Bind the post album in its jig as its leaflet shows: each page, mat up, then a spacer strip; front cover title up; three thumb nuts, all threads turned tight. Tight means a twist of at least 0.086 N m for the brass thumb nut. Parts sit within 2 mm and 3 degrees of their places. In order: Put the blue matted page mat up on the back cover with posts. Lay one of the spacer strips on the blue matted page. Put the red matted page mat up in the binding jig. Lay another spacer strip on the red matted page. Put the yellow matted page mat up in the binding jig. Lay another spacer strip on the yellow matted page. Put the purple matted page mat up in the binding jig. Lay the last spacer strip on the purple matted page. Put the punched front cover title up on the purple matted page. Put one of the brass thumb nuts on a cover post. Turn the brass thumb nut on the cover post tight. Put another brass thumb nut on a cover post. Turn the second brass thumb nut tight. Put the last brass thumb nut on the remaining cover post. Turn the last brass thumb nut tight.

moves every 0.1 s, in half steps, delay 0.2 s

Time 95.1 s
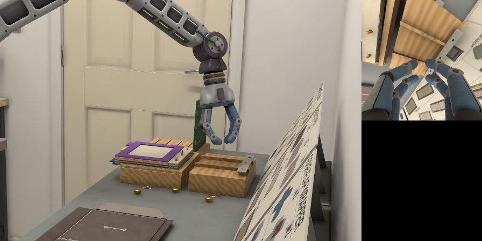C512 R533584613515596478598488518014t518485647i518515647m482515647r482485647e441482609

R547510504520530506500
R540514503518528504500
R531518503517522506500
R523520503514516506500
R514518500511512503500
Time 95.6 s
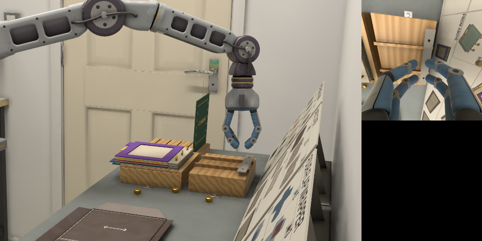C512 R546586615503600491599495484014t518485647i518515647m482515647r482485647e452506605

R507512499507508501500
hold
R501502501
hold
hold
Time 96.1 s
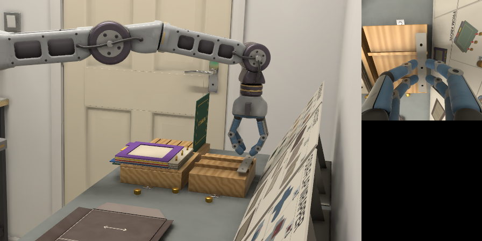C512 R549590615499600500597500474014t518485647i518515647m482515647r482485647e456521603

R500506500t500498500i500502500m500501500r500498500
R500512500t500495500i500504500m500504500r500496500
R500518500t500496500i500504500r500496500
R500522500
R500524500
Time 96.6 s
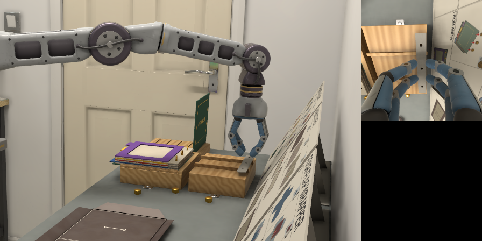C512 R549591615500600500597500474017t518484647i518516647m482516647r482484647e456521603

R500520500
R500514500
R500510500
hold
hold
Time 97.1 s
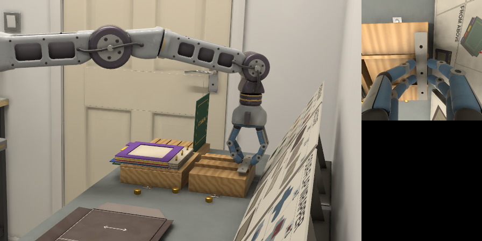C512 R549597615500600500597500474022t518481647i518519647m482519647r482481647e456524603

hold
Rt500504500i500496500m500497500r500503500
Rt500505500i500495500m500495500r500505500
Rt500505500i500494500
Rt500502499i500497499m500498499r500502499
Rt500505498i500492497m500494498r500506498
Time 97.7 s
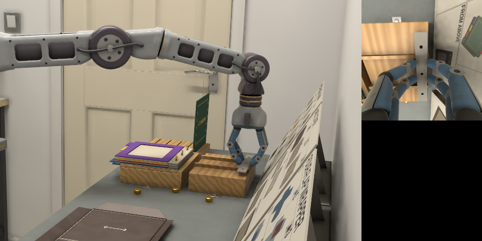C512 R549597615500600500597500474019t518483647i518518647m482518647r482482647e456524603

Rt500507497i500490496m500492497r500508497
R500500500
R500496500t500505498i500492497m500493497r500508497
R497488503t500504499i500492497m500492497r500509497
R493474504t500505498i500490496m500491496r500510496
R482470507501500501500t500506498i500489496m500490496r500511496
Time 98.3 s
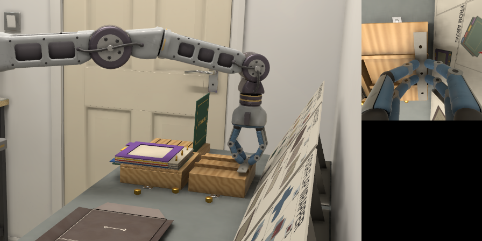C512 R549597615500600500597500474009t518488645i518513646m482513645r482486646e456524603

R466474508r500512495
R450482513500500506500
R442490515501500510500
R438498517503500511500
R436498515504500510500
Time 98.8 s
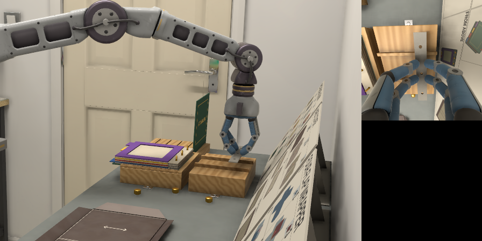C512 R542590617498600500597502474008t518488646i518513646m482513645r482486646e452506604

R435500517503500511500
R435502517503500511500
R436500518503500511500
R438500517503500511500
R448500515501500510500
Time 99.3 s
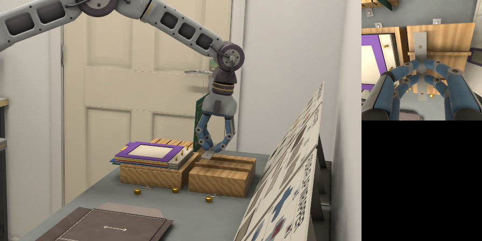C512 R526590622489599503596511475008t518488646i518513646m482513645r482486646e446491606

R462500510501500507500
R477500506
hold
hold
R500502500500500503500
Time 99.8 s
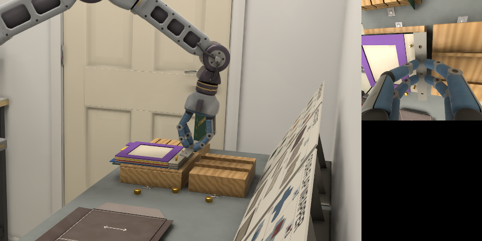C512 R512590625482598505595519475008t518488646i518513646m482513645r482486646e442483607

hold
hold
R499500501
R493500501
R489500503
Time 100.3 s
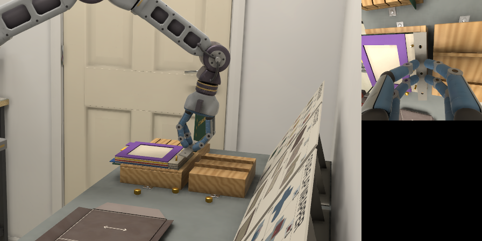C512 R511590626480598505595520475008t518488646i518513646m482513645r482486646e443484607

R489500503501500499500
R489502503
R490500501
R490502504
R489502503500502500500
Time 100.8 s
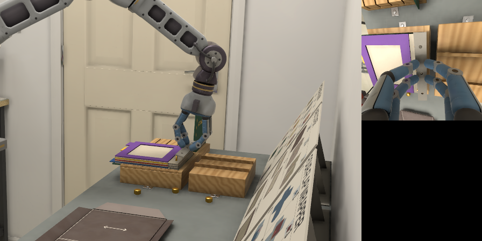C512 R509591626481598505595520475008t518488646i518513646m482513645r482486646e441482607

R489502503
R490502501
R494502503
R497504500
R500506500
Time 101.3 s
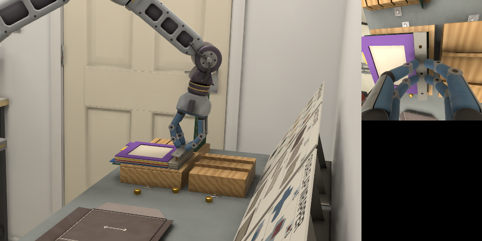C512 R506591627481598505595520474008t518488646i518513646m482513645r482486646e440480607

R501508499
R500510500
R500510500
R500510500
R500508500
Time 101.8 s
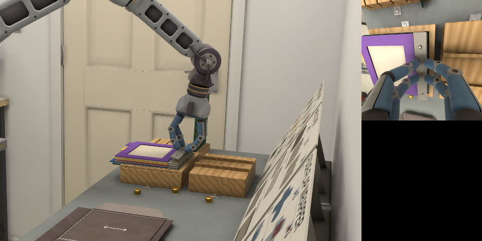C512 R506593627481598505595520474008t518488646i518513646m482513645r482486646e440481608

R499506501499500496500
R500500500500500500500
hold
hold
hold
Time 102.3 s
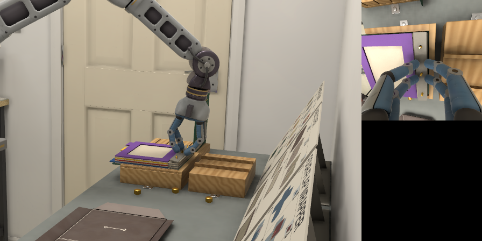C512 R505594627482598505595519474008t518488646i518513646m482513645r482486646e440481608

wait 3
R501498499
hold
R500502500499500499500
R500504500
R497504500499500493500
R497504500497500489500
R497502500496500484500
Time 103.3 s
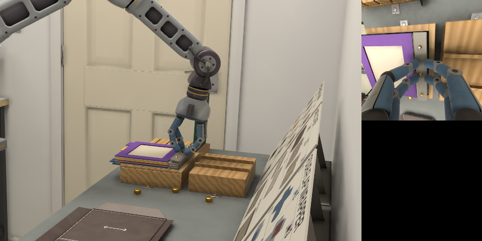C512 R506594627482598505595519474008t518488646i518513646m482513645r482486646e441481608

R496500501496500482500
R496498501496500482500
R497500503496500484500
R499502501497500492500
R500500500499500496500
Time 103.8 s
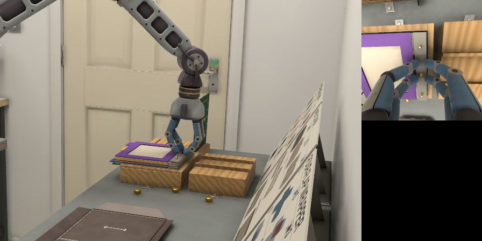C512 R505595627496600502596505474008t518488646i518512646m482513645r482486646e436474609

R499500499
hold
R500500500r500512495
Rt500502498i500495497m500495498r500507497
Rt500496500i500502500m500502500r500499500
Rt500493501i500506501m500506501r500496501
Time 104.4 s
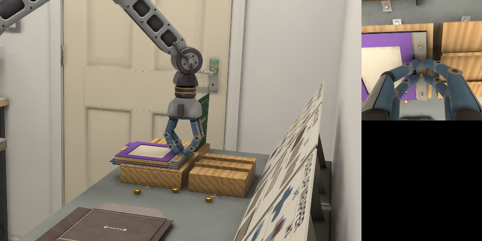C512 R505595627500600500596500474008t518488646i518512646m482513645r482486646e434473610

Rt500493501i500507501m500507501r500495500
Rm500505501r500495501
R500498500r500498500
R500494500i500501500
R501484501499500499500
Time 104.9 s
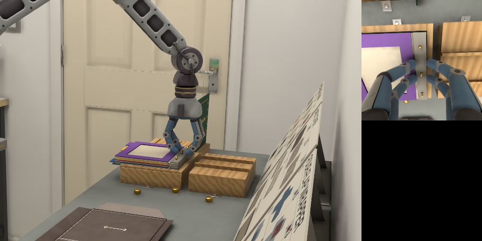C512 R505595627500600500596500474021t518482646i518518646m482519646r482482646e434473610

R501468501494500494500
R501454504490502487500
R501446507483504475500
R501448513480506463500
R504452518486506455500
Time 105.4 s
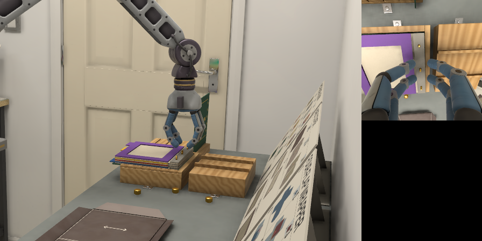C512 R505588627505600496596494473023t518481646i518519646m482519646r482481646e431468610

R506458523500502452500
R503462525520496455500
R501462527537490460500
R501462524548486466500
R501462521555484470500
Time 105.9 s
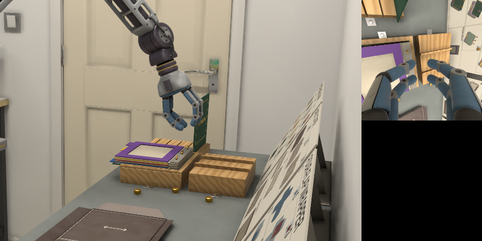C512 R508576632543590492585457471023t518481646i518519646m482519646r482481646e416455613

R507462518558486473500
R510466521559486480500
R514474525558484493500
R514486531555480507500
R514498537551474520500
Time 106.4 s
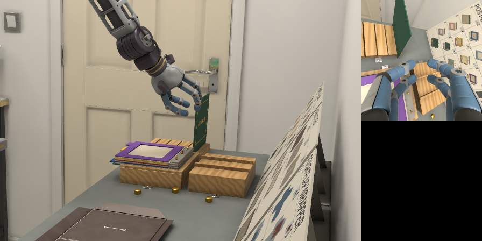C512 R509566639562571534578452459023t518481646i518519646m482519646r482481646e412450603

R514506540542470531500
R513510535530470535500
R510510527518472533500
R508510517510480524500
R506508511504488516500
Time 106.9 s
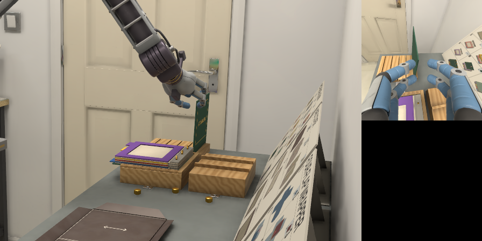C512 R511564651540554574591484462023t518481646i518519646m482519646r482481646e426460597

R501502504501494507500
R503500500500498503500
hold
hold
R501506507t500501500i500498500m500498500r500502500
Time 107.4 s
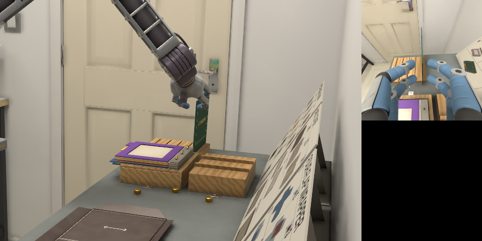C512 R512565654521554581596502474023t518481646i518519646m482519646r482481646e431466597

R504512516t500504500i500496500m500496500r500504500
R506518525
R508520531t500502500i500496499m500497499r500504499
R508520531t500505498i500491497m500491497r500509497
R507518527t500499500i500499500m500499500r500501500
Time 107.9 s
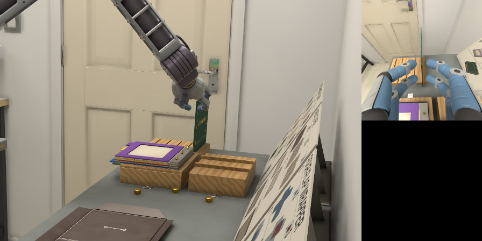C512 R513567657521554581596502474017t518484646i518516646m482516646r482484646e433468599

R504514521t500503499i500496499m500496499r500504499
R504508513t500498502i500504502m500504502r500496502
Rt500500501i500499500m500499500r500501500
R500502503t500499501i500503501m500503501r500496501
Rm500502501
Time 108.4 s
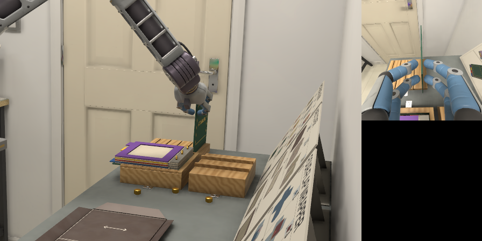C512 R514571664521554581596502474010t518486645i518512645m482512645r482489645e435472602

R500500500
Rt500502500i500499500m500499500r500501500
Rt500505500i500496500m500495500r500504500
hold
Rt500505500i500496500m500495500r500504500
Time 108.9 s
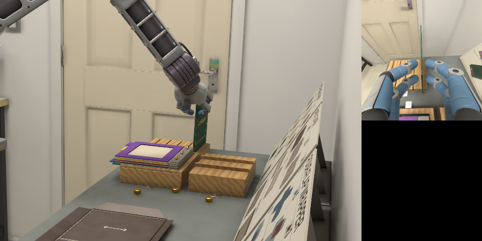C512 R515572664521554581596502474013t518485647i518514646m482514647r482485646e435472603

Rt500505500i500496500m500495500r500504500
Rt500505500i500496500m500495500r500504500
Rt500502500i500496500m500498500r500504500
R499492496t500500499i500501500m500500499r500505500
R497480492t500507497i500492497m500490496r500508497
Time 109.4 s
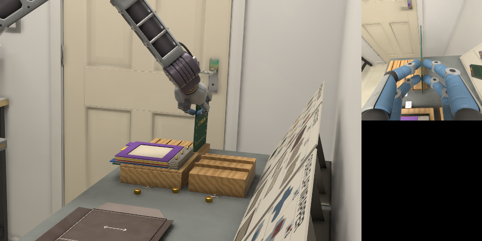C512 R515572664521554581596502474001t518492647i518509646m482509647r482491646e435472602

R496458482t500519490i500475486m500473485r500524486
R494438472t500529482i500461472m500460471r500536473
R489420458t500530480i500459468m500457467r500539469
R486416446m500458468
R482428428r500538471
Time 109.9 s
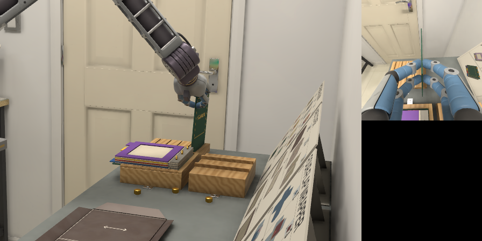C512 R514563660521554581596502474000t518495646i518507646m482507646r482494646e431467600

R477450412m500459469
R475472395
R470490388
R466498395500500494500
R459500411497500486500
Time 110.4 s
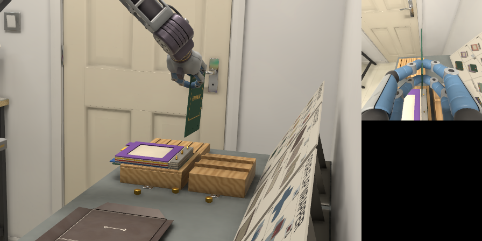C512 R508547639521554581596502473000t518495646i518507646m482506646r482494645e421455589

R452502438494500475500
R446504463493500465500
R441506486490500456500
R438508497487500450500
R441516500486502449500
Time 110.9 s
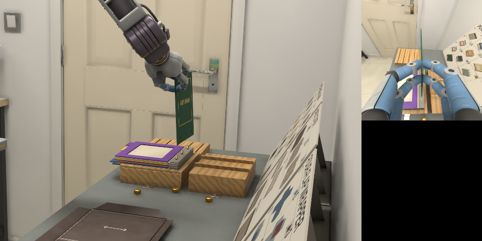C512 R496547619531552579595484473000t518495646i518507646m482506646r482494645e411449580

R448526499487502450500
R455536497487500450500
R462544496487500450500
R465552496490500450500
R465558496490500450500
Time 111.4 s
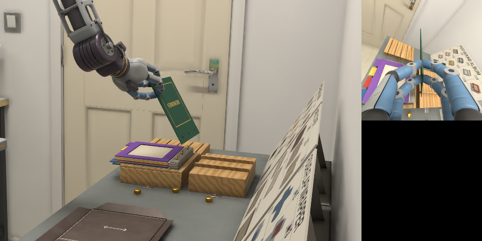C512 R482552618554541573577440477000t518495646i518507646m482506646r482494645e404444580

R462566496487500450500
R459570496487500453500
R459572496487502456500
R459570499490502459500
R460566500492500463500
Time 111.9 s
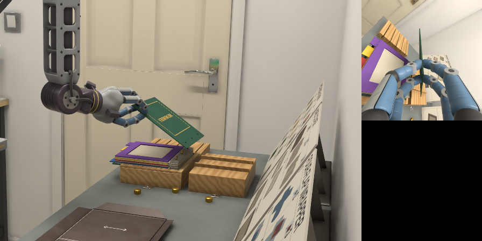C512 R472568617568521570543411485000t518495646i518507646m482506646r482494645e425461574

R466556500493500467500t500528481i500459467
R476540499494502477500
R486524500497502486500
R493512499
R497504500500500497500
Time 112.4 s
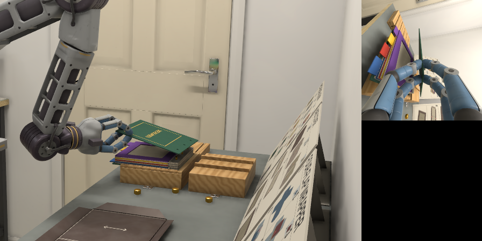C512 R463583616573505568513401492000t518495645i518507646m482506646r482494645e445491567

hold
hold
R501504501501498499500
R501508501500496497500
R500512500500494494500
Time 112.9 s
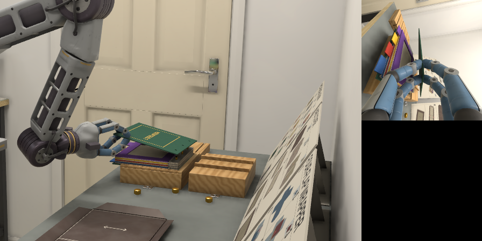C512 R462584616574503567510401493000t518495645i518507646m482506646r482494645e447494567

R499514501500492494500t500527482r500538470
R499514501501494496500
R500510500501496496500
hold
R500500500500498500500
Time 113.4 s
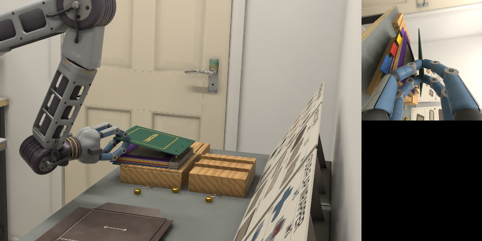C512 R462587617570500571507400493000t518495645i518507646m482506646r482494645e448499564

hold
hold
R501504499501500501500
R501506499501500504500
R503506500501500507500
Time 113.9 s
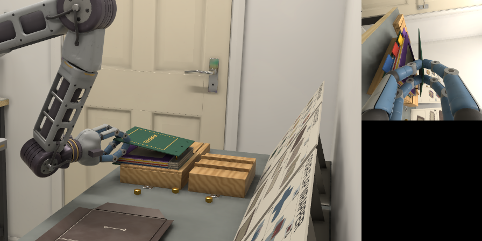C512 R462588617569499572506400493000t518495645i518507646m482506646r482494645e448500564

R503502500503500508500
R504502499503500508500
R503500497503500506500
hold
R503498500501500501500
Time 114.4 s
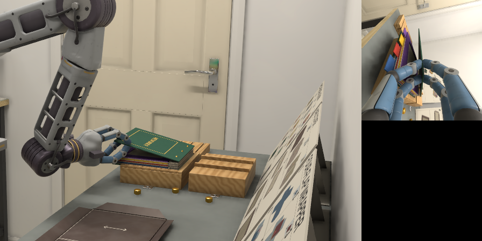C512 R463589617569502572513401491000t518495645i518507646m482506646r482494645e448498564

hold
hold
hold
R503502503492500503500t500514492i500476486m500477487r500522488
R504502504483500508500t499500500i500499500m500499500r500501500
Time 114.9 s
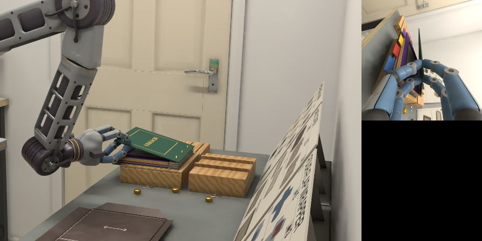C512 R463589616569503572514402490000t518495645i518507646m482506646r482495645e447498564

R504500507472496514500t500499500i500501500m500501500r500499500
R507502510460492517500
R504502507455488520500t500500499r500501499
R499502499455488520500t500500499i500500499m500500499r500500499
R496498484465490516500t500496499i500504499m500505499r500497499
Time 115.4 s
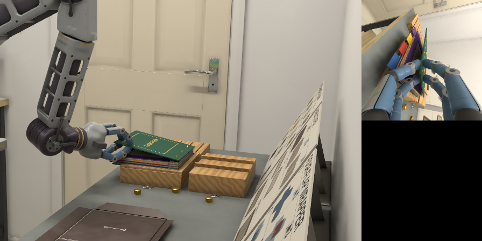C512 R463590618564527571525404514001t518493646i518510646m482509646r482492646e442484568

R493498473475494511500t500493500i500507500m500507500r500494500
R494498463484496504500t500492500m500507500r500493500
R501496465490498499500t500496501i500503501m500504501r500495501
R518488467482500493500t500499501m500501501r500498501
R535482476469500486500
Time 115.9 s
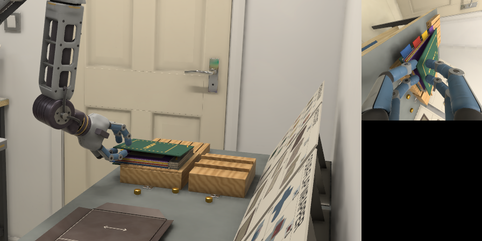C512 R462591613556550566532413539013t518486646i518515646m482514646r482487646e429466571

R551474483455502483500m500499500
R557468483443506483500
R545466475439512490500
R531474463442516499500
R517484452448518513500
